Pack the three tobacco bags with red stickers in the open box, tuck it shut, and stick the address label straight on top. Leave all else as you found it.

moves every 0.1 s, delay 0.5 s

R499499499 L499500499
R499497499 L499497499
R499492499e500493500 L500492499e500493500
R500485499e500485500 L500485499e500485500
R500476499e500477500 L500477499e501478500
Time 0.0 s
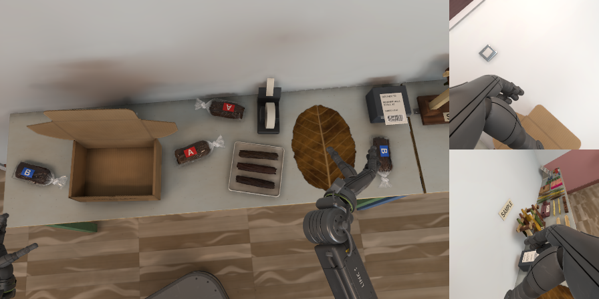C575 R566707305492537593599513504081t513490603i518589604m503590605r489590602l476588586e568712195 L374730259568489572572528436080t513510603i518411604m503411605r489410602l476412586e355782150

R500469498e500473500 L499470498e500474502
R499466498e500472501 L499467498e499473503
R499470499e500473501 L499470499e499473502
R499472499e500474500 L500473499e500473501
R500473499e500474500 L500474499e500473500
R500473499e500474500 L500473499e500473500
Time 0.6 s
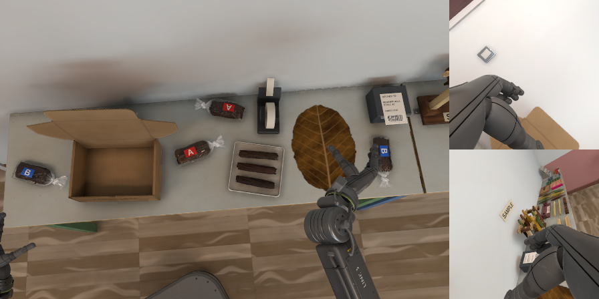C575 R566702305492537593599514504081t513490603i518589604m503590605r489590602l476588586e568706195 L374725259568489572572528436080t513510603i518411604m503411605r489410602l476412586e355776150

R500473498e500473500 L499473499e500473500
R499472499e500473500 L499473499e500473500
R499472499e500473500 L499473499e500473500
R499472499e500473500 L500473498e500473500
R500473498e500474499 L500473498e501474500
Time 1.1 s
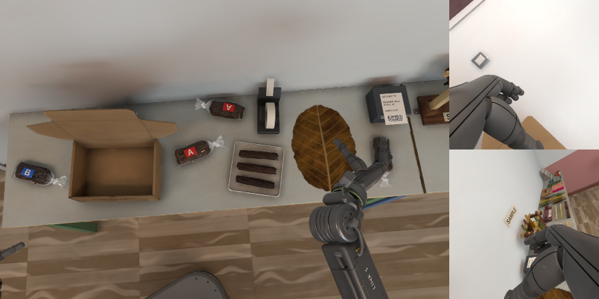C575 R566690305492537593599514504081t513490603i518589604m503590605r489590602l476588586e568694196 L374713259568489572572528436080t513510603i518411604m503411605r489410602l476412586e354765151

R500475498e500474499 L500476499e501474498
R500481498e500476498 L499481499e501475496
R499488499 L499489499
hold
hold
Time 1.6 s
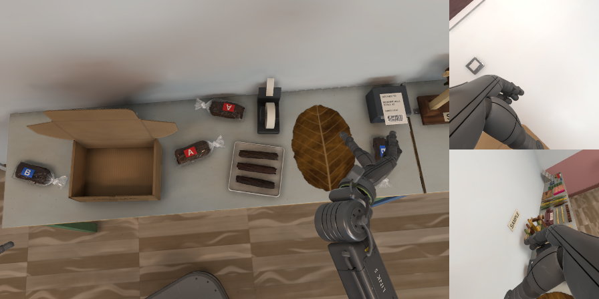C575 R566678305492537593599514504081t513490603i518589604m503590605r489590602l476588586e568683196 L374701259568489572572528436080t513510603i518411604m503411605r489410602l476412586e354754151

hold
hold
B502501497
B510503488
B522506473
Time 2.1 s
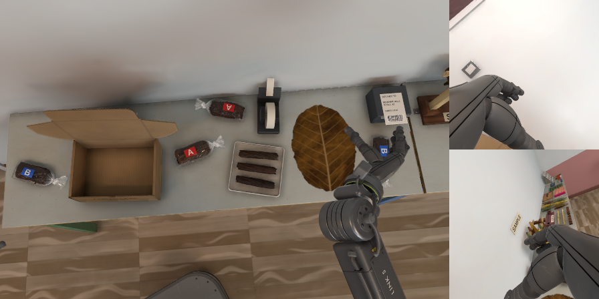C575 R566673305492537593599514504081t513490603i518589604m503590605r489590602l476588586e568677195 L373696259568489572572528436080t513510603i518411604m503411605r489410602l476412586e355747150

B534509458
B543511446
B551512437
B556513430
B559513427
B558513428
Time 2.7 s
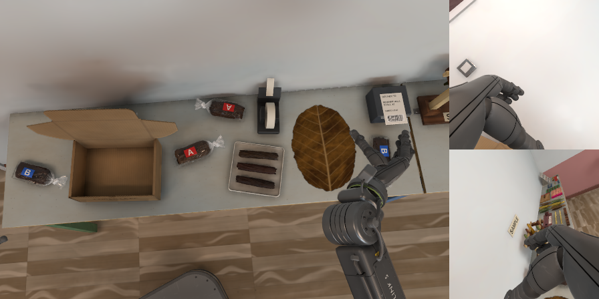C575 R570672301497536593599514498081t513490603i518589604m503590605r489590602l476588586e563677193 L375695267572489568568528433080t513510603i518411604m503411605r489410602l476412586e348747163

B554513433
B548512440
B540510450
B529507463
B517504478
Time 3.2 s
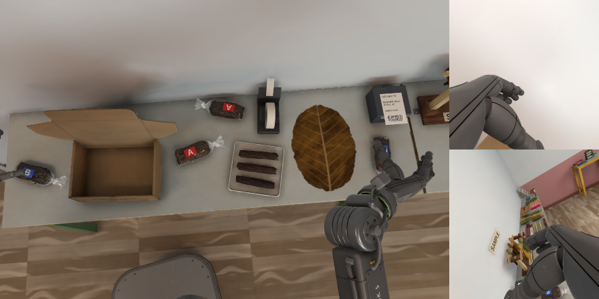C575 R581672293520537591596513474081t513490603i518589604m503590605r489590602l476588586e548677188 L383696307587489548550528418080t513510603i518411604m503411605r489410602l476412586e332747214

hold
hold
hold
hold
hold
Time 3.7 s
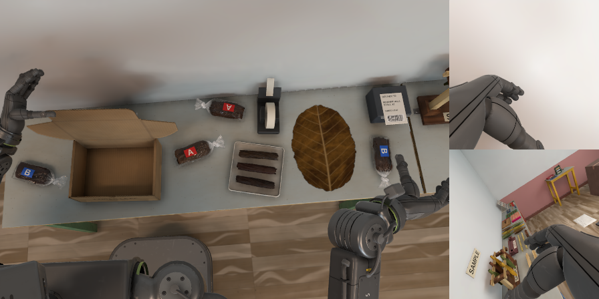C575 R588673285536537585589513456081t513490603i518589604m503590605r489590602l476588586e537677186 L397696336594489531533527410080t513510603i518411604m503411605r489410602l476412586e329747248

hold
hold
hold
R491506509496497499500t500501500i500499500m500499500r500499500l500499500 L494504496503503506500
R482513522492493497500 L488509495506505513500
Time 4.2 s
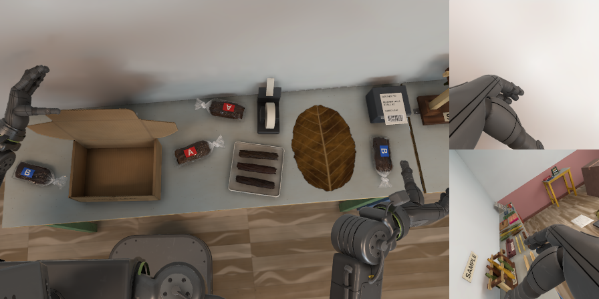C575 R589673283537537585589514456081t513490603i518589604m503590605r489590602l476588586e537677187 L398696335594489531533528410080t513510603i518411604m503411605r489410602l476412586e329747249

R472522535488488496500 L479517495508507518500
R466527541486485496500l500501500 L472524494509508519500
R463531543485483496500 L468528493508508518500
R462534542484482496500 L466531493507507516500
R462537540485481496500 L466532494506507515500
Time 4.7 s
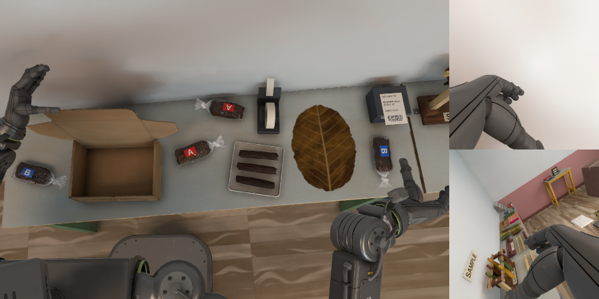C575 R587674285536538585589512457081t513490603i518588604m503589605r489589602l477587586e538677188 L397696335595492529530530410080t513510603i518411604m503411605r489410602l476412586e323743249

R461538538485481496500 L466533495506507515500
R460539537486481496500 L468534495505507515500
R460539536486480496500 L469535496505507515500
R460540535487480496500 L471536497504506515500
R460542533487479496500 L473536498505506515500
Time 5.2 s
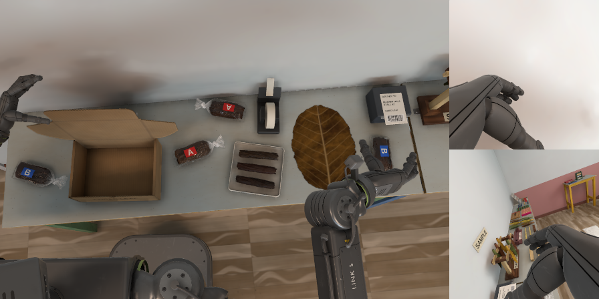C575 R572686301521553582597499476081t513491603i518588604m503589605r489589602l476588586e544674198 L387708332597514519511545412080t513510603i518411604m503411605r489410602l476412586e300712246

R460543532488479497500 L475537500505506515500
R460544532489479497500 L476538501505507515500
R461544531489479497500 L478539502505507515500
R461545531490478496500 L479539503505506515500
R461546529490478497500 L481540505505506515500
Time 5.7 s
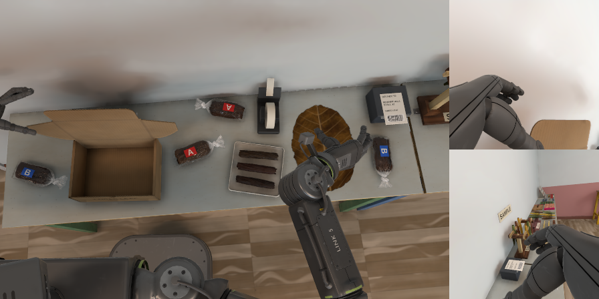C575 R555703316503568573599490505081t513491603i518588604m503589605r489589602l476588586e549675211 L374723331594533512493552415080t513510603i518411604m503410605r489410602l476412586e297702244

R462547529491478497500 L483540506506506515500
R462548528492478497500 L485542507506506515500
R463549528493478497500 L488542508507506516500
R463549528494478497500 L490542510507506516500
R464550528495478497500 L493542511507506516500
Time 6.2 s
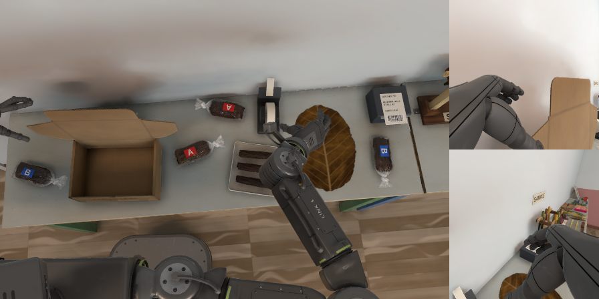C575 R538722329487579560592488536081t513491603i518588604m503589605r489589602l476588586e552680228 L364739331586551507474554420080t513510603i518411604m503410605r489410602l476412586e298704247

R465551528496478497500 L496543511507505515500
R466551528497478497500 L499543512508505515500
R468552527498478497500 L501542513509506515500
R469553527498478497500e485527538 L504542514509506515500
R470554527499478497500 L507540514509506515500
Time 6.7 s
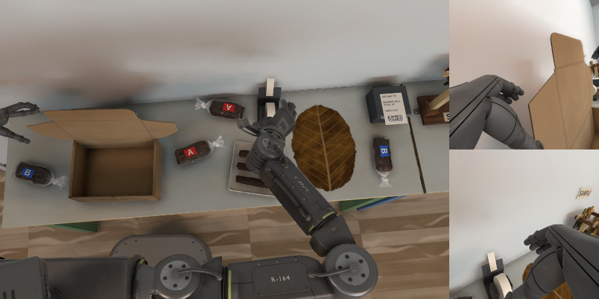C575 R522743340475586544576489564081t513491603i518588604m503589605r489589602l476588586e552690244 L358757335573568505456553427080t513510603i518411604m503410605r489410602l476412586e301710253

R472554527500478498500 L509537514509505514500
R475554526501479498500 L510533512509505514500
R478553525502481498500 L511528510508504512500
R482547521503484499500 L508518507506503508500
R487539517503488499500 L504509503
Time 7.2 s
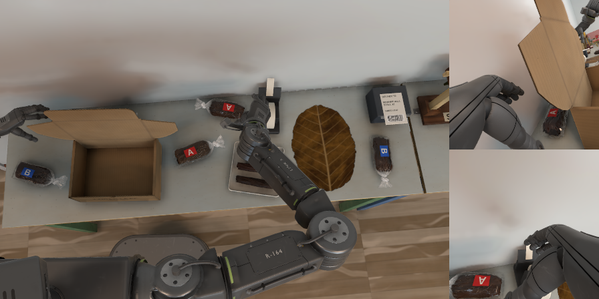C575 R507765351466589531551490585081t513491603i518588604m503589605r489589602l476588586e546702259 L357776341557582507439549437080t513510603i518411604m503410605r489410602l476412586e308717262

R492525510502493499500
L500500499
R499503501501499500500
hold
hold
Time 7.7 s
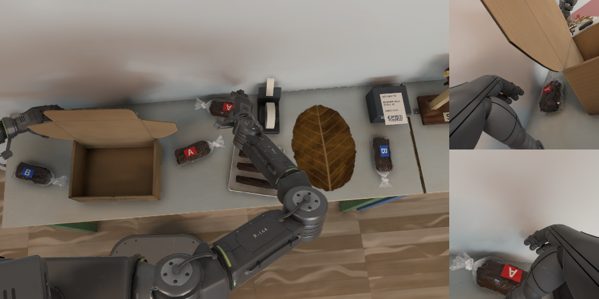C575 R497787361461590522525488596081t513491603i518588604m503589605r489589602l476588586e536714272 L360788346544589513428544446080t513510603i518411604m503410605r489410602l476412586e314722267

hold
hold
hold
R500499498 L500499498
hold
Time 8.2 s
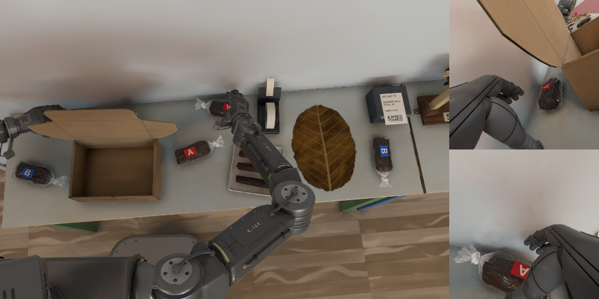C575 R495792363460589521520486597081t513491603i518588604m503589605r489589602l476588586e533716273 L360789346543589513427543447080t513510603i518411604m503410605r489410602l476412586e314722267

L500499498
hold
R500499499
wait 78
R499512503501497500500
R498525506501494500500
R498532507501493500500
R498530505501494499500
R499519502
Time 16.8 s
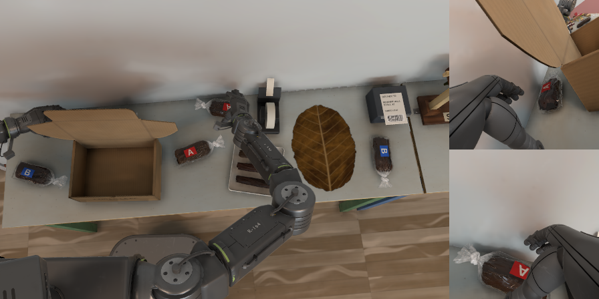C575 R495792363460589521520486597081t513491603i518588604m503589605r489589602l476588586e534716273 L361789346543589513427543447080t513510603i518411604m503410605r489410602l476412586e314722267

R499509500
hold
hold
hold
hold
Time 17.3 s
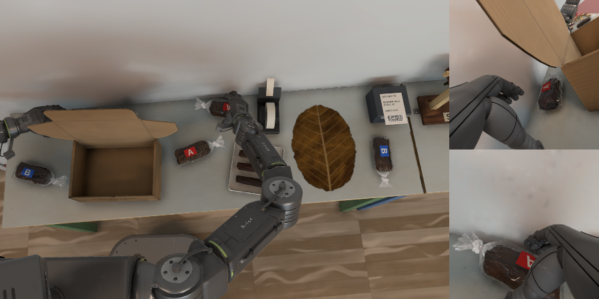C575 R494802366459589519513485598081t513491603i518588604m503589605r489589602l476588586e527723277 L361789346543589513427543447080t513510603i518411604m503410605r489410602l476412586e314722267

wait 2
Rt500509501i500492501m500496500r500496500l500497502
Rt500514501i500486501m500490500r500490500l500493504
Rt500515501i500486501m500488500r500488500l500491504
Rt500513500i500488500m500488500r500488500l501490504
Rt500513500i500489500m500488500r500488500l500491502
Rt500513500i500489500m500488500r500488500l500489501
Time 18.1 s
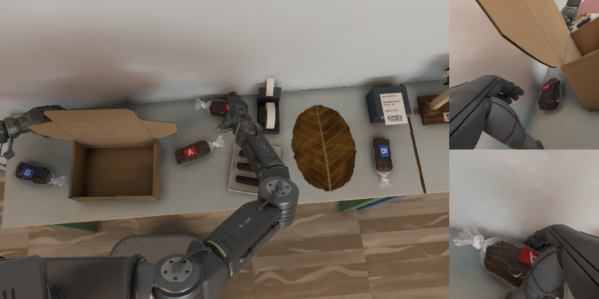C575 R494803366459589519513485598081t513492604i518586605m503588605r490588602l476587586e526723277 L361789346543589513427543447080t513510603i518411604m503410605r489410602l476412586e314722267

Rt500513500i500488500m500488500r500488500l500487500
Rt500511500i500489500m500488500r500488500l500488500
Rt500505499i500497499m500499499r500494500l500494500
Rt500513497i500493498m500497499r500495500l500495500
Rt501520496i500490498m500496499r500496500l500496500
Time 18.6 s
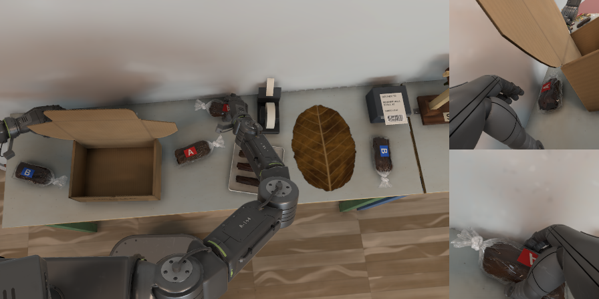C575 R494803366459589519513485598044t513512605i518567606m503569605r490568602l477571592e526723277 L361789346543589513427543447080t513510603i518411604m503410605r489410602l476412586e314722267

hold
R500498499m500496499r500497499
R500494499i499491498m500496499r500496499l501497500
R501488497501499501500t500513496m500496499l501497500
R502481492501498501500m500496499
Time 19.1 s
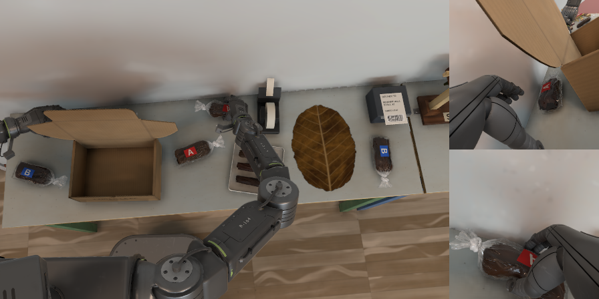C575 R494803366459589519513485598030t514518604i518560605m503561605r489558603l476559592e526723277 L360789346543589513427543447080t513510603i518411604m503410605r489410602l476412586e314722267

R503476485502496501500i500492498r500497500l500497500
R503473475503494502500
R502472467504493503500
R499475462504493503500
R497480466504494502500
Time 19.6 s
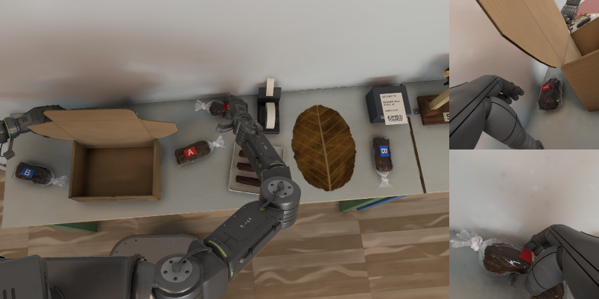C575 R495800365459589519512484598022t514523604i517558605m503558605r489556602l477557592e528721276 L360789346543589513427543447080t513510603i518411604m503410605r489410602l476412586e314722267

R497487478
R498494489
hold
hold
hold
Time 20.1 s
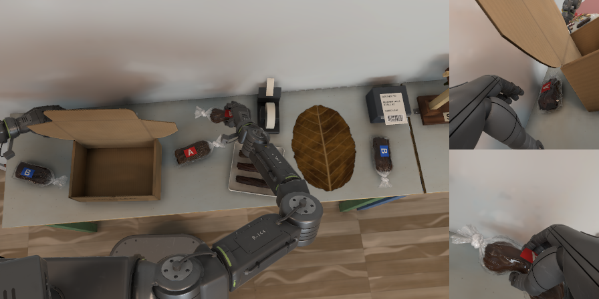C575 R495790353455587520504480598021t514524603i517557605m503558605r489555603l476555592e539716264 L361788346543589513427543447080t513510603i518411604m503410605r489410602l476412586e314722267

hold
hold
hold
R499500498
hold
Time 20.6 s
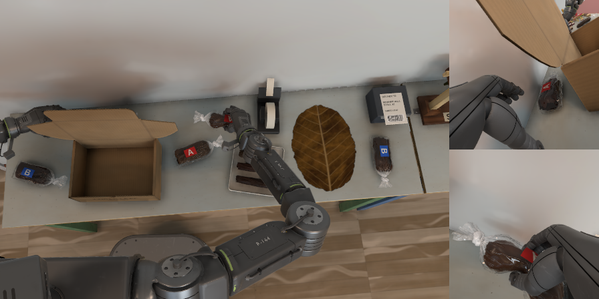C575 R495789351454586520503479598021t515524603i517557605m503557605r489555603l476555592e540716262 L361789346543589513427543447080t513510603i518411604m503410605r489410602l476412586e314722267

hold
hold
hold
hold
hold
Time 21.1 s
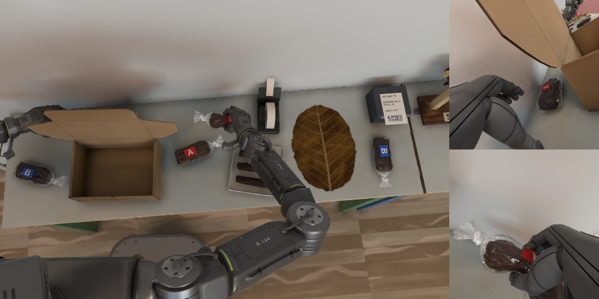C575 R495789350454586520503479598020t515524603i517556605m503557605r489555603l476555592e540716261 L361789346543589513427543447080t513510603i518411604m503410605r489410602l476412586e314722267

hold
hold
hold
hold
hold
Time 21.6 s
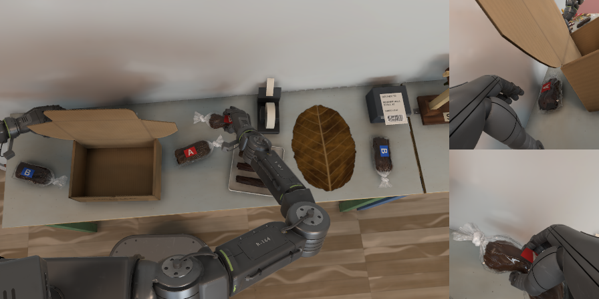C575 R495789350454586520503479598020t514524603i517556605m503557604r489555603l476555592e540716261 L361789346543589513427543447080t513510603i518411604m503410605r489410602l476412586e314722267

Rt499512497
hold
Rm500497499
Rt500512497i500493499
Rr501498499
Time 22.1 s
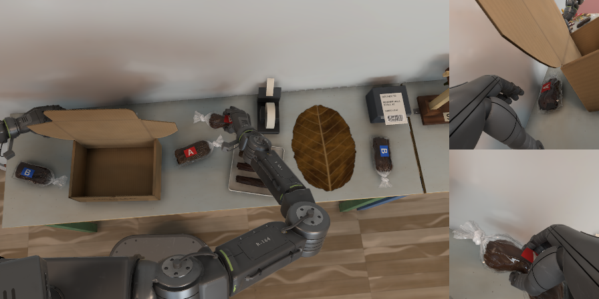C575 R495789350454586520503479598020t514524603i517556605m503557604r489555603l476555592e540716261 L361789346543589513427543447080t513510603i518411604m503410605r489410602l476412586e314722267

hold
Ri500492498r500497499l501498500
Rm501496500
hold
hold
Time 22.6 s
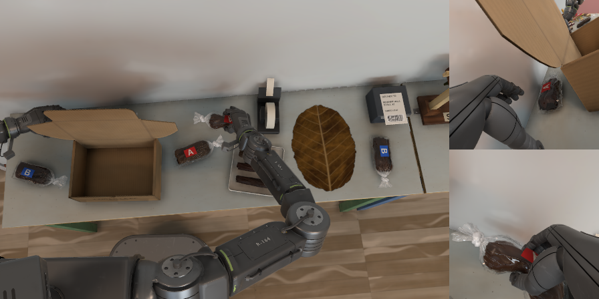C575 R495789350454586520503479598020t514524604i517556605m503557604r489554603l476555592e540716261 L361789346543589513427543447080t513510603i518411604m503410605r489410602l476412586e314722267

hold
Rt500511498l501498500
Rt500510498i500494499m500498499
Rt500509498r501497500
Rt500508498i500495499
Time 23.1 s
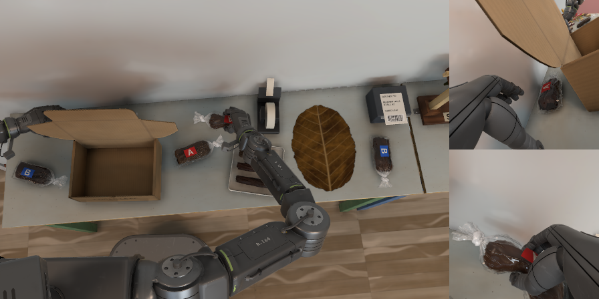C575 R495789350454586520503479598019t514524604i517556605m504556605r489554602l476555592e540716261 L361789346543589513427543447080t513510603i518411604m503410605r489410602l476412586e314722267

Rt499507499i500495499m500499500
Rt499506499i500496499
hold
Rl500498499
Rt499508498
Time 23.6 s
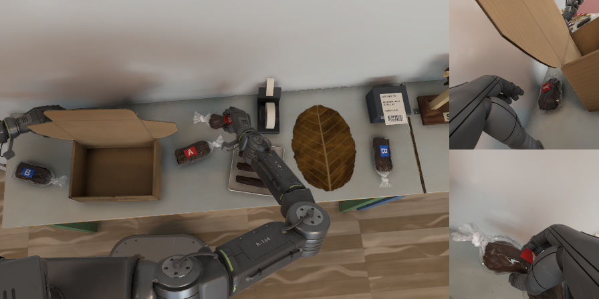C575 R495789350454586520503479598022t514522604i517556605m504556605r490553603l476554592e540716261 L361789346543589513427543447080t513510603i518411604m503410605r489410602l476412586e314722267

hold
Rt499509498l501499500
Rt500513498i500494499m500497499
Rt500518496i500492498m500496498
Rt500519496i500491498
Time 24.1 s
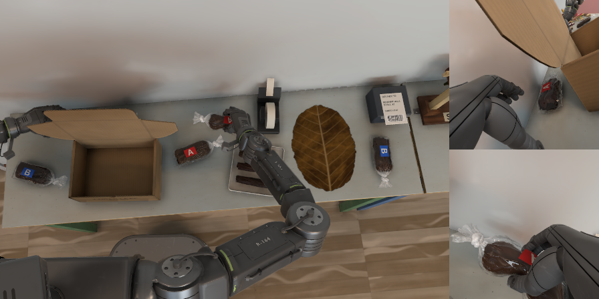C575 R495789350454586520503479598025t514519605i517557605m504557605r490553603l476553592e540716261 L361789346543589513427543447080t513510603i518411604m503410605r489410602l476412586e314722267

Rt500515496i500493498m500497499
Rt500510498i500495499
Rt500507498i500496499m500498500
Rt499505499i500497500m500499500
Rt499505499
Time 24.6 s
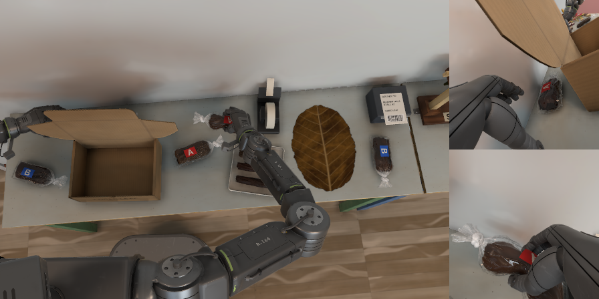C575 R495789350454586520503479598020t514523604i517555605m504556605r490553603l476554592e540716261 L361789346543589513427543447080t513510603i518411604m503410605r489410602l476412586e314722267

Rt499506499i500497499
Rt499506499
Ri500497499
Rt500508499
Rt500512498i500494499m500497499
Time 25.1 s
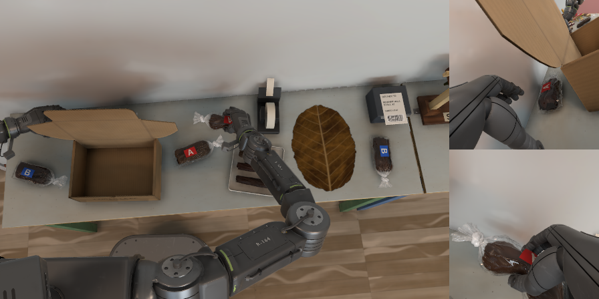C575 R495789350454586520503479598025t513519605i517557606m504557605r490553603l476554592e540716261 L361789346543589513427543447080t513510603i518411604m503410605r489410602l476412586e314722267

Rt500514497
Ri500494499
Rt500512498
hold
Rt500510498i500495499
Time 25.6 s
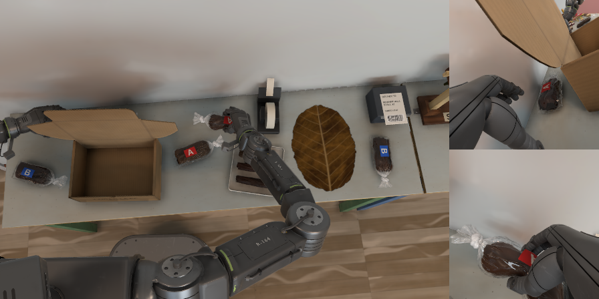C575 R495789350454586520503479598027t513517605i517557605m504557605r490552603l476554592e540716261 L361789346543589513427543447080t513510603i518411604m503410605r489410602l476412586e314722267

Rt500509498i500496499m500498499
Rt499507499
Rt499507499i500497499m500499500
Ri500496499
hold
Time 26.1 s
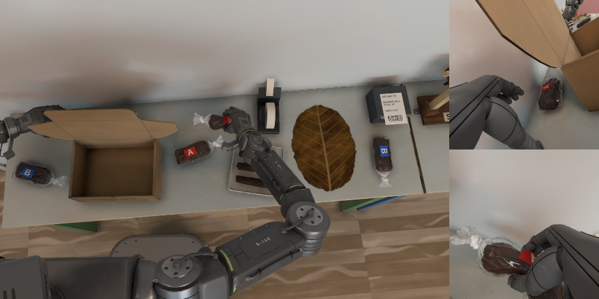C575 R495789350454586520503479598024t514520605i517556606m504556605r490552603l476554592e540716261 L361789346543589513427543447080t513510603i518411604m503410605r489410602l476412586e314722267

Rm500498499
hold
hold
Rt500510498i500495499
hold
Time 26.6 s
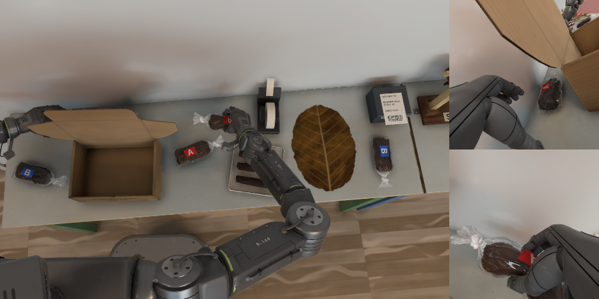C575 R495789350454586520503479598027t513518605i517557606m504557606r490552603l476554592e540716261 L361789346543589513427543447080t513510603i518411604m503410605r489410602l476412586e314722267

Rt500511498i500494499
Rt500511498
Rt500512498m500497500
Rt500511498
Rt500510498m500498499
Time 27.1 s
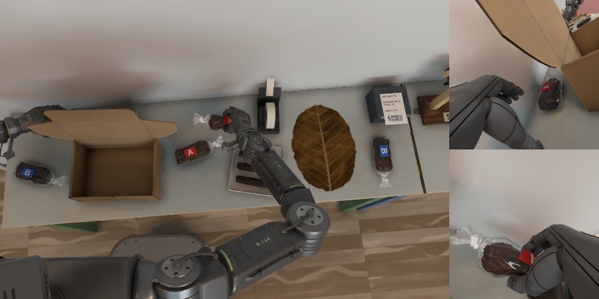C575 R495789350454586520503479598026t513518605i517557606m504557605r490552603l476554592e540716261 L361789346543589513427543447080t513510603i518411604m503410605r489410602l476412586e314722267

Rt499508499i500496499
Rt499507499
Rt499507499
Rt499507499
hold
